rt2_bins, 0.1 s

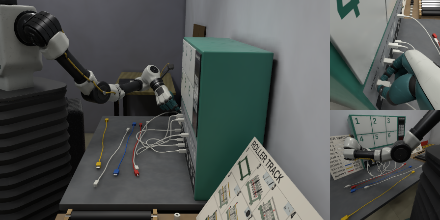R 524 -416 962, 41 -49 -77, -81 -58 -6, 0, tips 14 37 123, 16 59 125, 7 45 62, -10 43 56, -22 42 51. Base. Camera -658 -1233 1386, 76 58 -28, 61 -79 2

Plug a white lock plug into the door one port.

0 127 129 128 126 130 132 255 128 127 128 128 129 128 128 128 128 128 128 128 128 128 128 128 128 128
